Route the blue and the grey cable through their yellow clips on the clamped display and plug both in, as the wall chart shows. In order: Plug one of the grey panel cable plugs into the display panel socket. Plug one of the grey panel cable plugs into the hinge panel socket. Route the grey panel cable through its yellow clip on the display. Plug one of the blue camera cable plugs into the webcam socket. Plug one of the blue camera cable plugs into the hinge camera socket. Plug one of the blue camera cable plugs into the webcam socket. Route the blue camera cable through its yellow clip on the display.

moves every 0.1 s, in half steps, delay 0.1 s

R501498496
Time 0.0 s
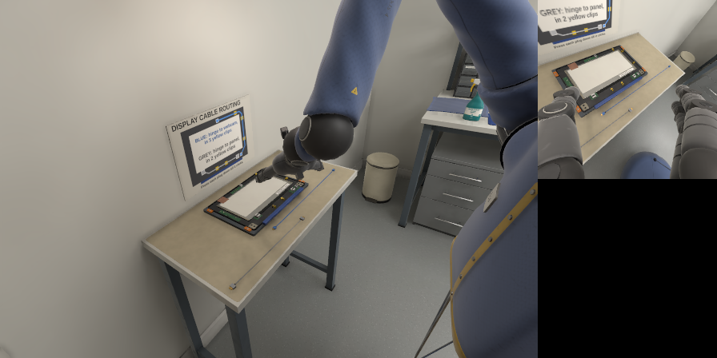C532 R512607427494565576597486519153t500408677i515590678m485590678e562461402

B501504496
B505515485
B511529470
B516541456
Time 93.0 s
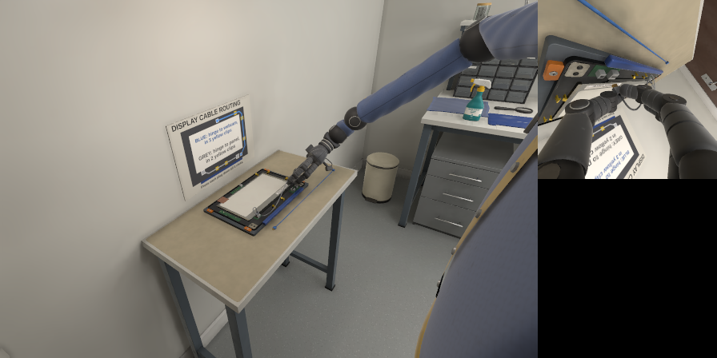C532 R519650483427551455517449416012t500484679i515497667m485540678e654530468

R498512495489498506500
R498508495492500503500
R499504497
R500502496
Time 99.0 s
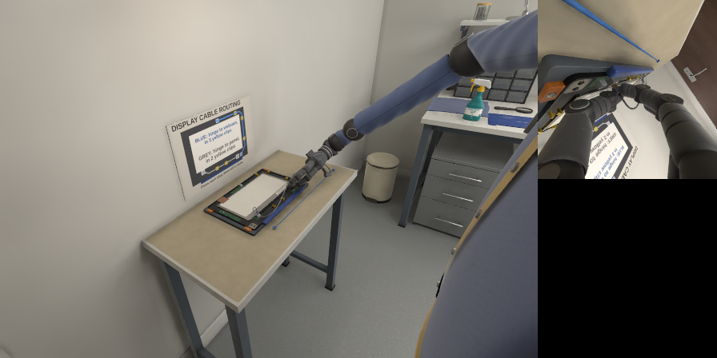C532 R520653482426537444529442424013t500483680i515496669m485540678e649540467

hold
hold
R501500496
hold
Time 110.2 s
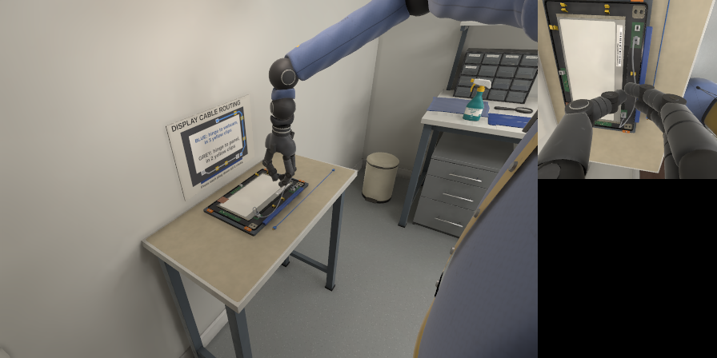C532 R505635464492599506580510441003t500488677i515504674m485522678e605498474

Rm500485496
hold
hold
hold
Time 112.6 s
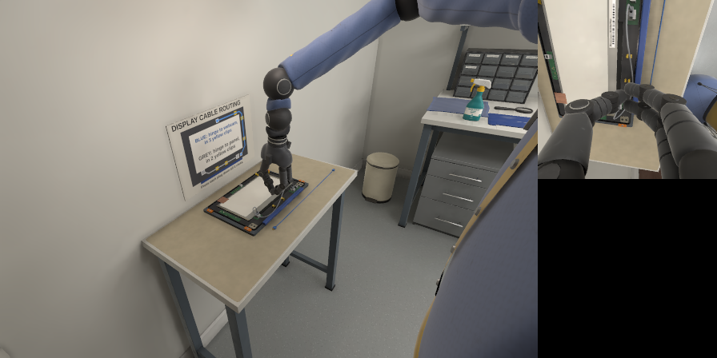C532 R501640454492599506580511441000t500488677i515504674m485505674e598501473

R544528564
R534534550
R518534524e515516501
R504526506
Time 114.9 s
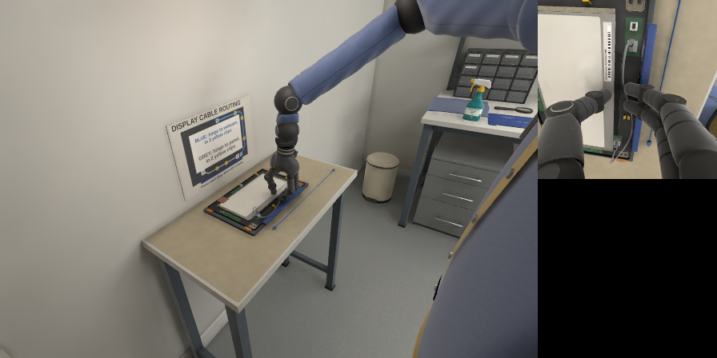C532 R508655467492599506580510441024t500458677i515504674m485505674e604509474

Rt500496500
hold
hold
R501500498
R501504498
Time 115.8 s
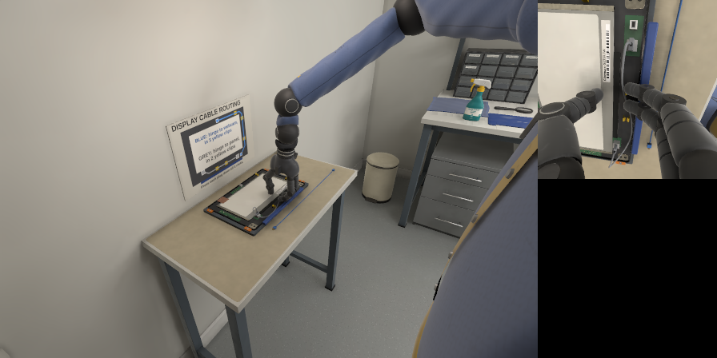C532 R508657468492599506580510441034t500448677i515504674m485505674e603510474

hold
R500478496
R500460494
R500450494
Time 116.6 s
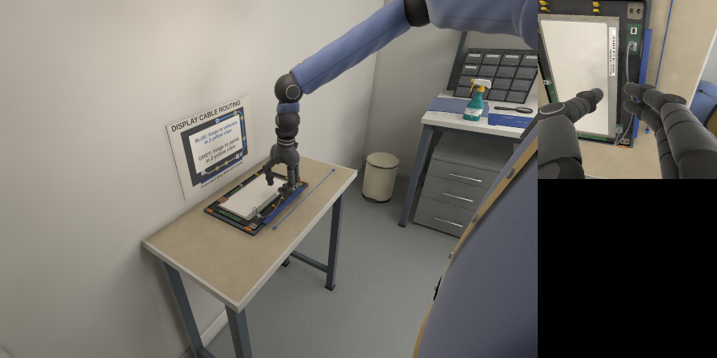C532 R508645467491599506580511441034t500448677i515504674m485505674e607505474

R500482496
hold
hold
hold
R502504505500494500500
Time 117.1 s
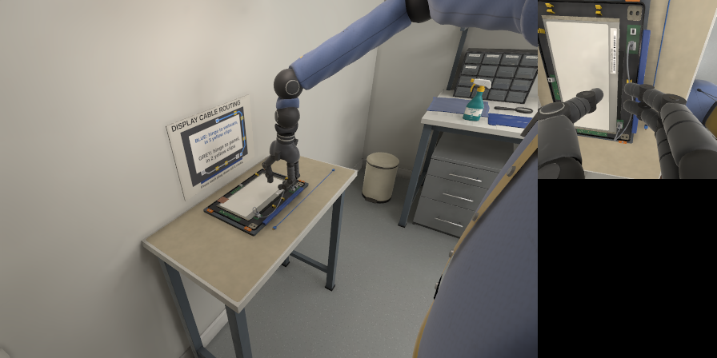C532 R508643466492599506580510441034t500448677i515504674m485505674e607502474

R502512511500488500500
R503518510502488501500
R501520503
R501522498
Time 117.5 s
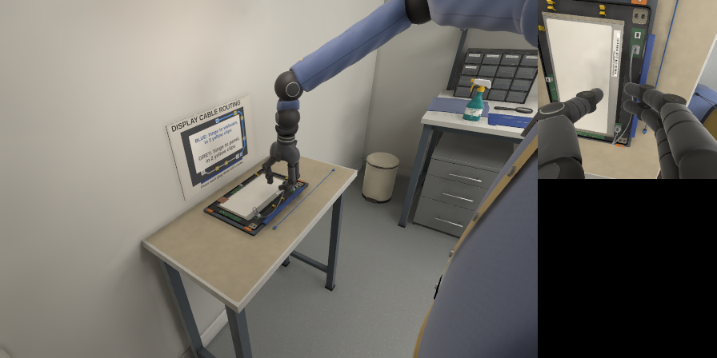C532 R508645468491599506584511446034t500448677i515504674m485505674e607503474

R499522497500502500500
R499520497500504500500
R498518499500506500500
R498516499500506500500
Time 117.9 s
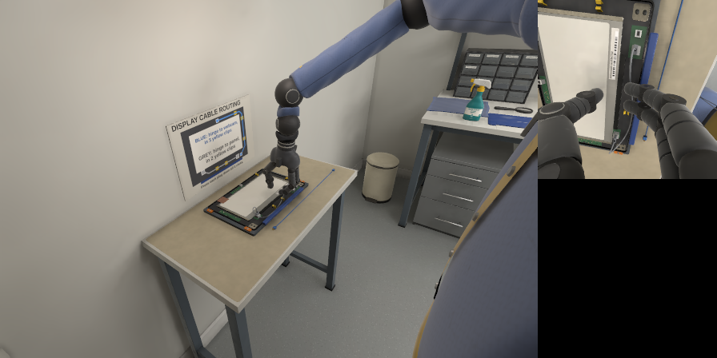C532 R508651469491599506583511445034t500448677i515504674m485505674e605507474

R498516499500506500500
R498512499
R500508500
R501502498
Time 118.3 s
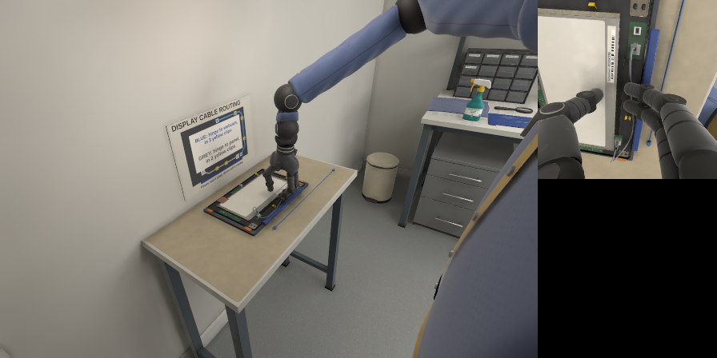C532 R508655469492599506581510442034t500448677i515504674m485505674e604509474

hold
hold
hold
R499500497500502500500
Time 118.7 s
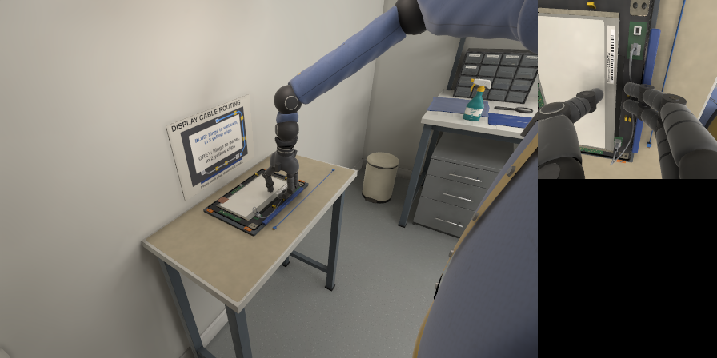C532 R508655469492599506581510442034t500448677i515504674m485505674e604510474

R497504497500504500500
R499506497e494506500
R499506497e494504500
R500506496e496504500
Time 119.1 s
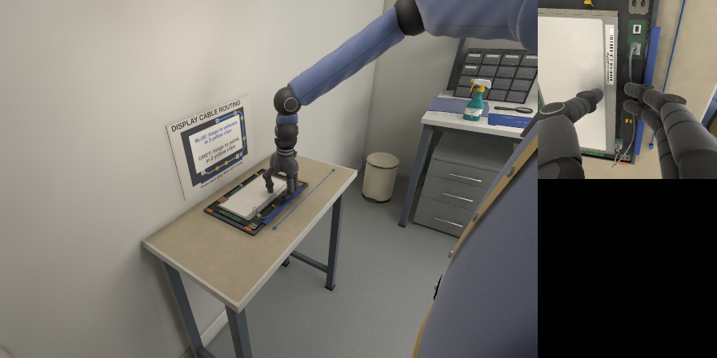C532 R508657469492599506580510441034t500448677i515504674m485505674e604510474

R500504496
R501506498
R501506498
hold
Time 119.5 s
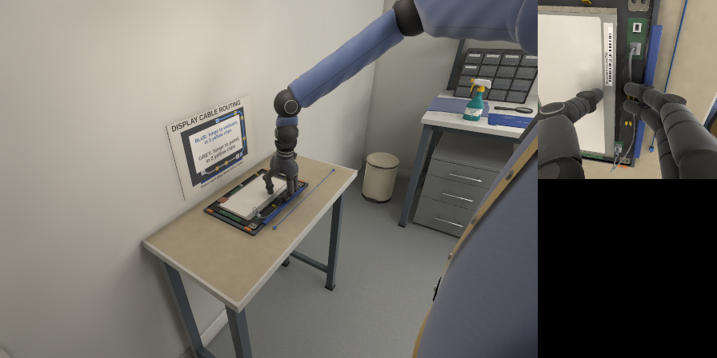C532 R508658469492599506580510441033t500449677i515504674m485505674e603511474

Rt500499500
R499502497500500500500
Rt500499500
Rt500498500
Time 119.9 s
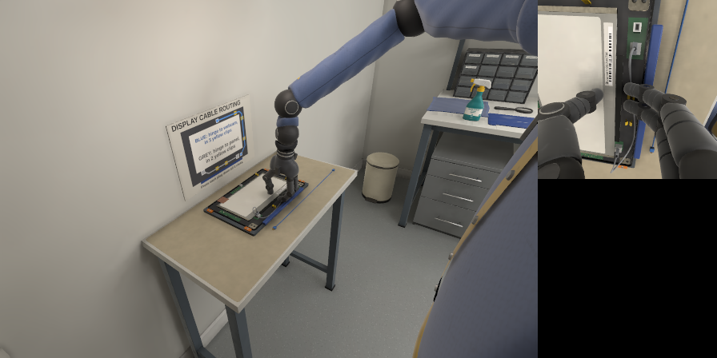C532 R508658469491599507580511441033t500448676i515504674m485505674e603511474

R501504496
hold
Rt500498501
R501504498t500499501i500501500
Rt500500501
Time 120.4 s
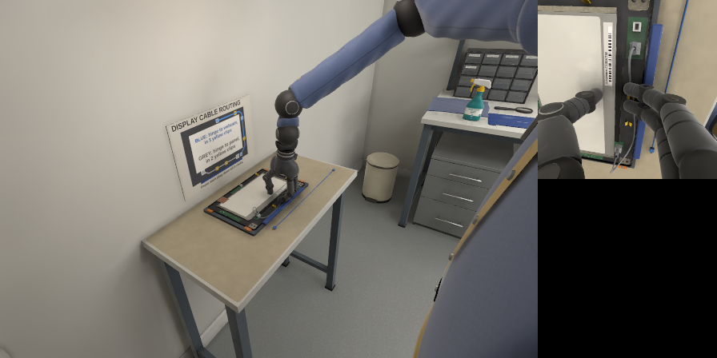C532 R508659469491599507580512441034t500447677i515503674m485504674e603511474

hold
R499502497t500500501
R500490496
R498474493
R494454487t500500499
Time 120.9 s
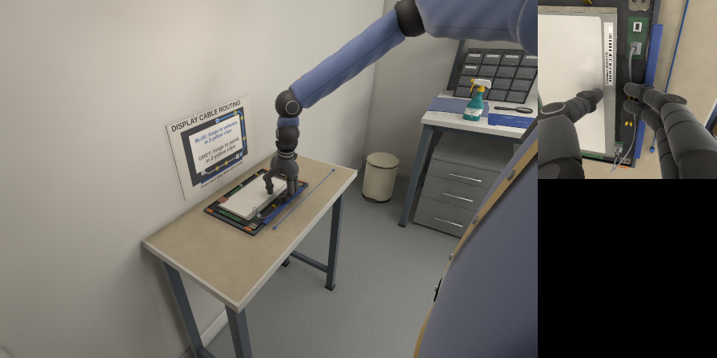C532 R508658469491599507580512441034t500448677i515504674m485504674e604511474

R489442479
R483440466
R479444455
R474452451e474474496
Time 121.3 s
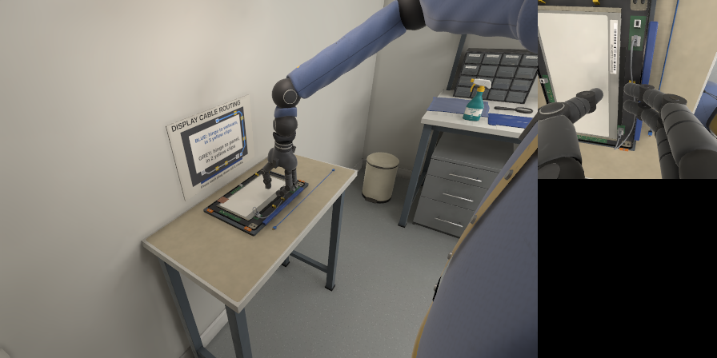C532 R505647464491599507580511441034t500448677i515504674m485504674e603505474

R474462451
R480474462
R491484479
R497492490
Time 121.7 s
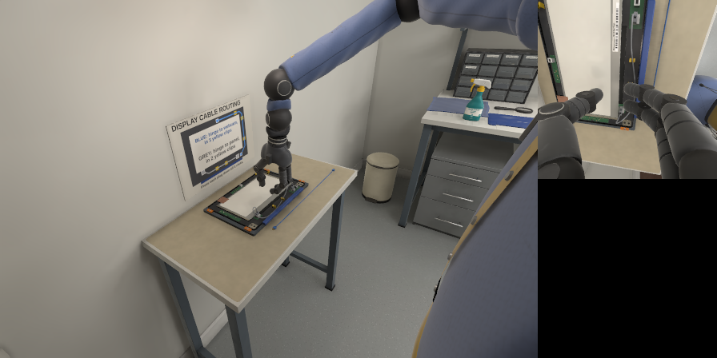C532 R500640456491599507580511441034t500448677i515504674m485504674e599501473

hold
hold
hold
hold
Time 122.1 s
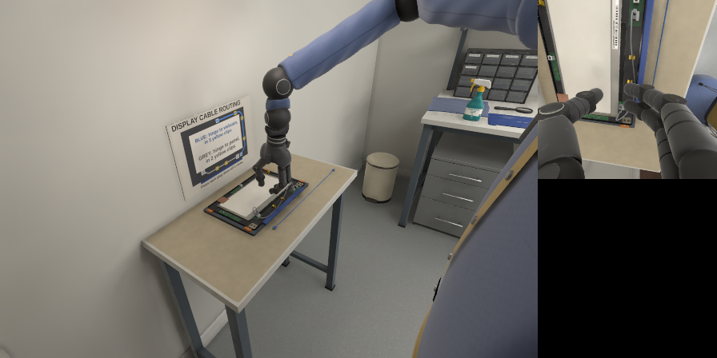C532 R500640455491599506580511441034t500448677i515504674m485504674e598501473

Rt500512500i500513504m500514504
Rt500522500i500517504m500515503
Rt500522500i500515504m500515503
Rm500515502
Rm500515502
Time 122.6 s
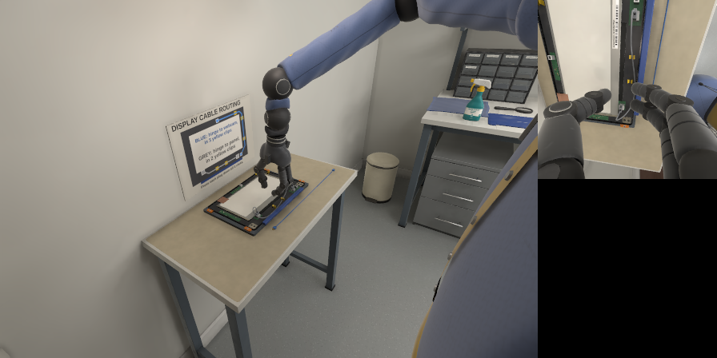C532 R500640455491599506580511441030t500466677i515518677m485518677e598501473

Rm500515501
Rt500501500m500515500
hold
hold
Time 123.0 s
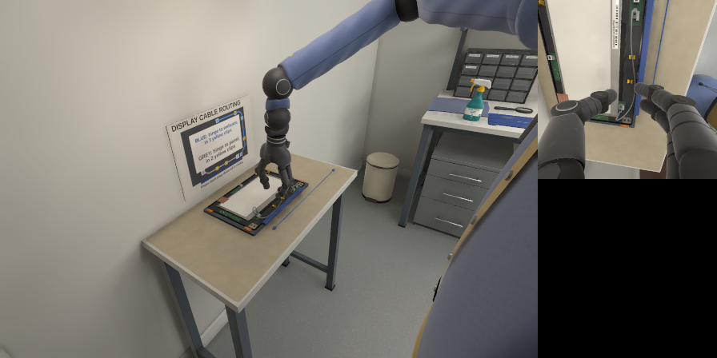C532 R500640455491599506580511441034t500471677i515520678m485534678e598501473

hold
hold
R488498487503512497500
R477498476506524496500
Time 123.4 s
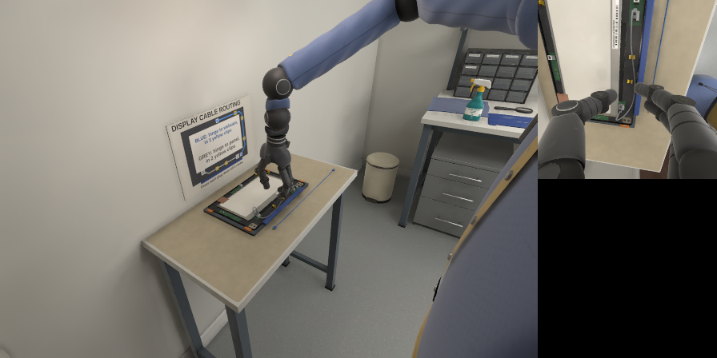C532 R500640455491599506580511441036t500472677i515520678m485541678e598501473

R470498471507530494500
R471498474507530494500
R473496475508530495500
R474496473508530495500
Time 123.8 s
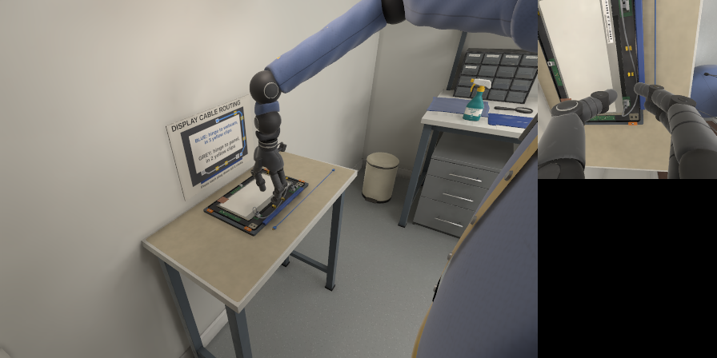C532 R495640451496599511568511427036t500472677i515520678m485541678e587502471

R472496472507528494500e432506482
R472498472507528494500e431504478
R471498474508530495500e431508478
R474500473508530495500e438514478
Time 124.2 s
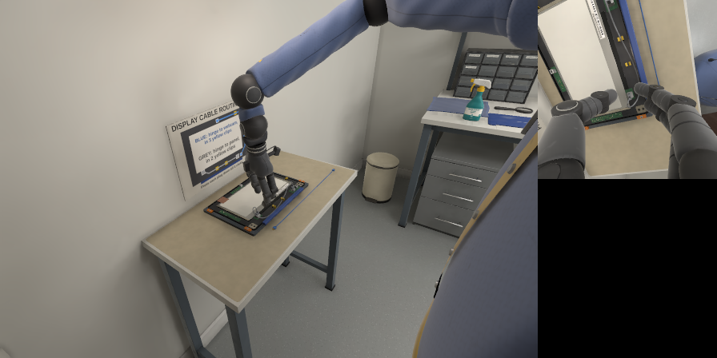C532 R489639446503599516551512415036t500472677i515520678m485541678e573502467

R470494473508530497500e437504475
R472500472507530494500e427492467
R474496477507526494500e428480466
R477494481506522496500e442488471
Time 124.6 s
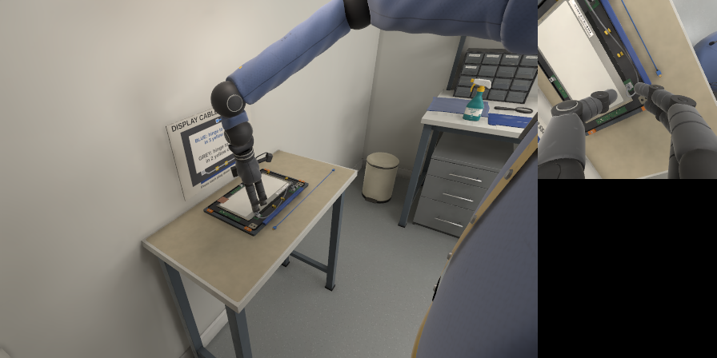C532 R484640441510598520532516406036t500472677i515520678m485541678e559503461

R485496483503516497500e462498481
R493500491503510499500
hold
R501498496
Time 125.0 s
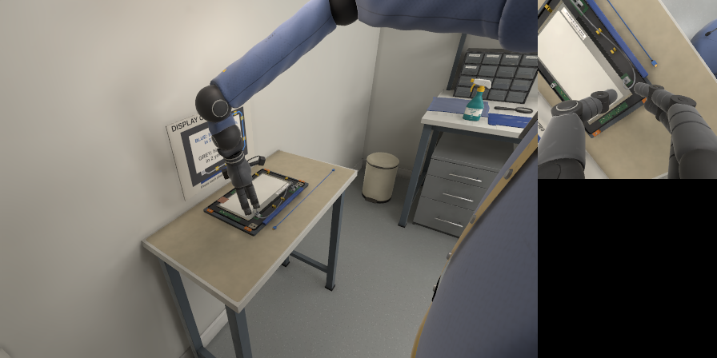C532 R480640438515597521520518404036t500472677i515520678m485541678e550500457

R501498496
hold
hold
R503516499
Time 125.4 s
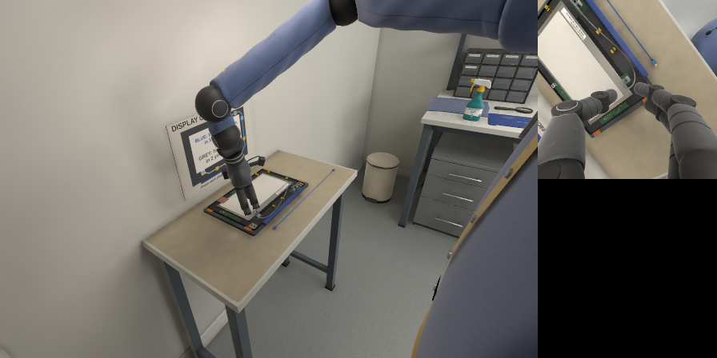C532 R480640438515597521520518404036t500472677i515520678m485541678e550501457

R506534502
R507540505
R505536504
R504530501
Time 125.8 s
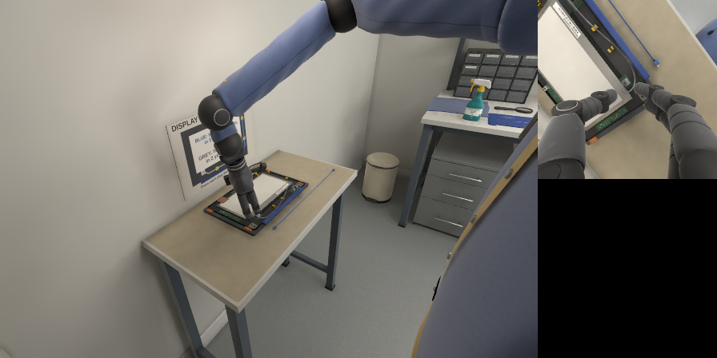C532 R481647439515597521520518404036t500472677i515520678m485541678e550505457

R505526498
R503518499
R501512498
R499506497
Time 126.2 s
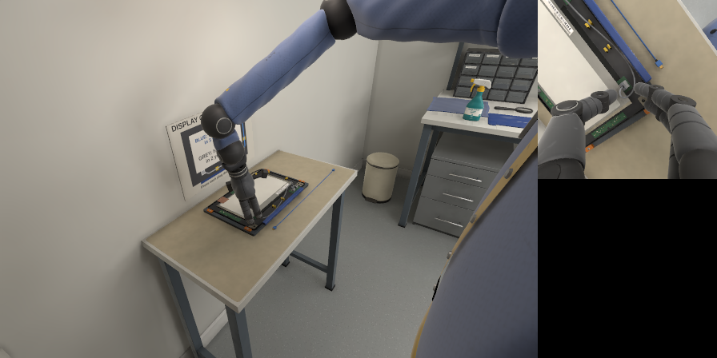C532 R482652440515597521520518404036t500472677i515520678m485541678e550509457

hold
hold
hold
Rt500516500i500484496
hold
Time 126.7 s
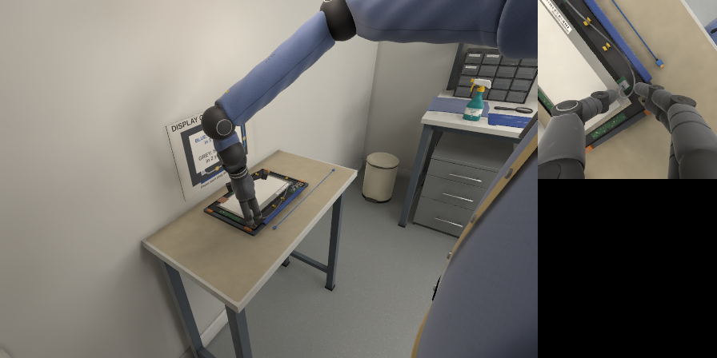C532 R482653440515597521520518404036t500472677i515520678m485541678e550510457

hold
hold
hold
hold
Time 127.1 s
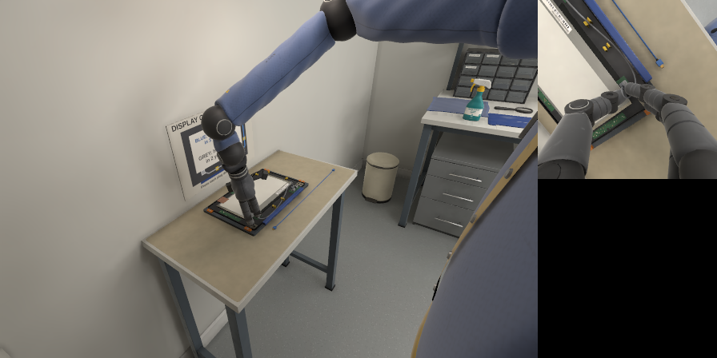C532 R482653440515597521520518404013t500487677i515505674m485541678e550510457

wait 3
R502492494503500497500
R503488493506500496500
R502484490506500496500
R502484490506500496500
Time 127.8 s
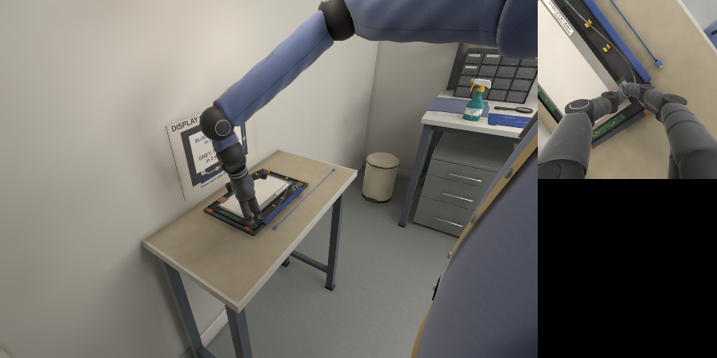C532 R482652439516596523520519404013t500487677i515505674m485541678e548509456

R502484490506500496500
R502484490507502494500
R502486490507502494500e470482482
R502486490506500496500e467476479
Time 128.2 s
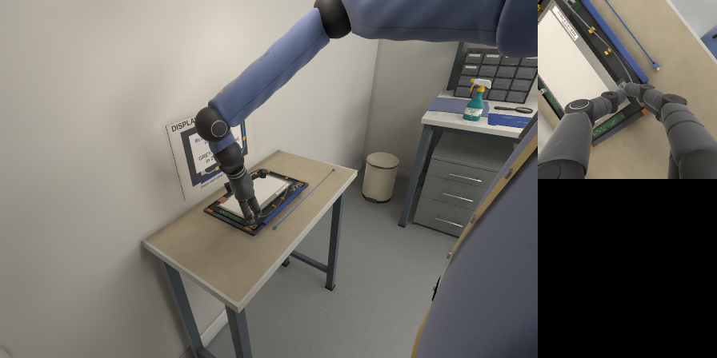C532 R482649438519594526521522405013t500487677i515505674m485541678e545508454

Re478478485
R502492494e482482486
R500492496501500498500
hold
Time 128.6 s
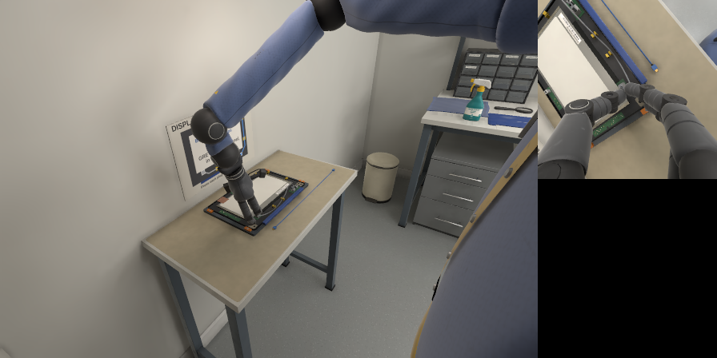C532 R483648437521593529521525405014t500487677i515505674m485541678e540502451

hold
hold
R501498498
R501498498
hold
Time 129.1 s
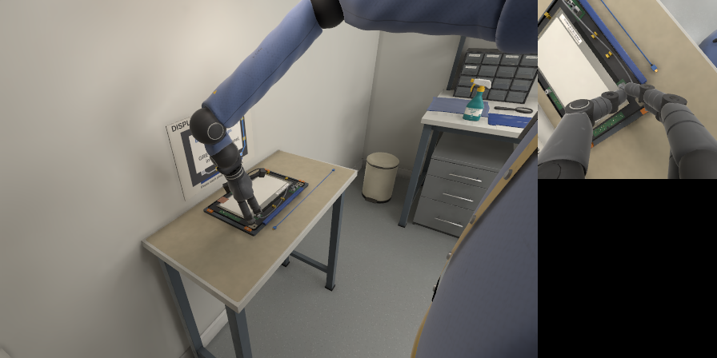C532 R483648437522593529521524405013t500488677i515505674m485541678e539501450

R498496495
R497492490
R496490488
R496492488
R497492490
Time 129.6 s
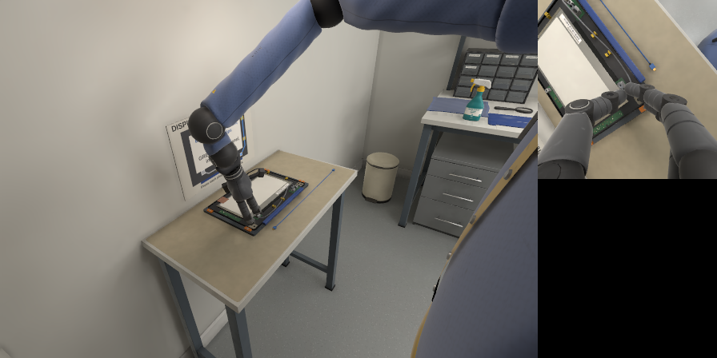C532 R482647436522593529521525405013t500488677i515505674m485541678e538501450

R497492492
R498494493
hold
hold
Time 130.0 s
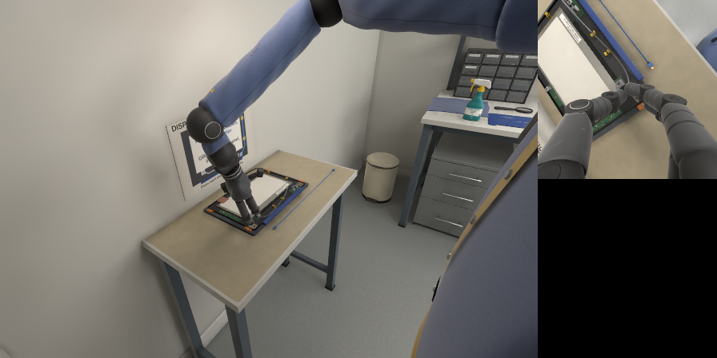C532 R481646435522593529521524405013t500488677i515505674m485541678e538501449

R499496497
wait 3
Rt500484499m500520500
hold
Rt500483500
hold
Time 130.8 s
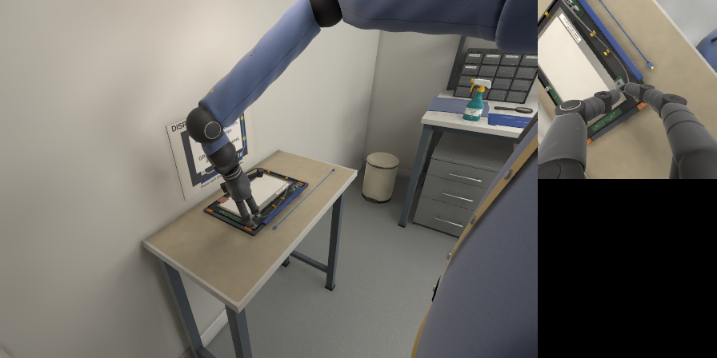C532 R481646435522593529521524405034t500475676i515505674m485557678e538501449

hold
hold
Rt500499500
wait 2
R503496497501486496500
R505494498504474491500
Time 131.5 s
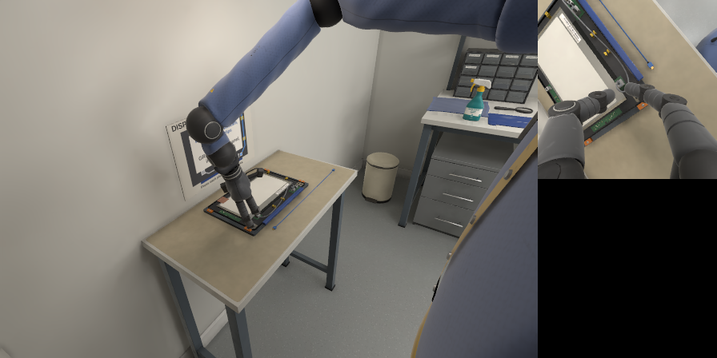C532 R481646435522593529522524406042t500468676i515505674m485560678e537500449

R503492497505468487500
R503492497505466487500
R506492496505466487500
R508492497505466487500
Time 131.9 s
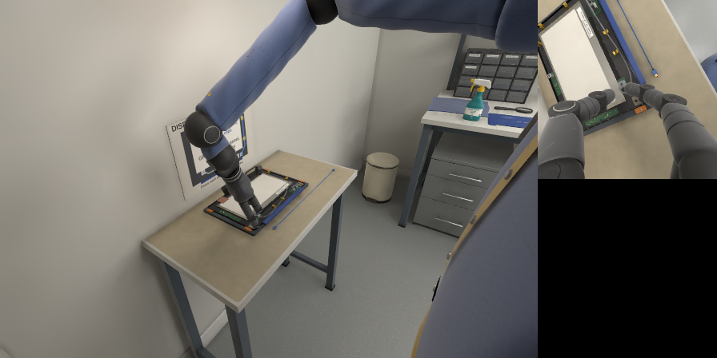C532 R482645435522591536543524413042t500468676i515505674m485560678e534498446

R505492498505468487500e476490480
R505494498503468486500e477488481
R503492497503466486500
R505492498505468487500
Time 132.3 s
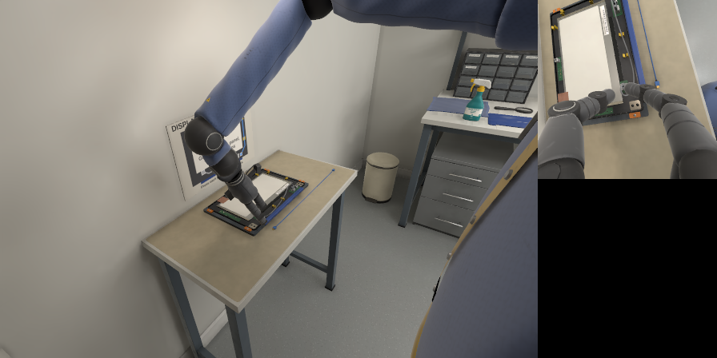C532 R483644435521588543564521427042t500468676i515505674m485560678e529495442

R505492498504468489500
R508494497504468489500
R509494499505466487500
R505496498505466487500
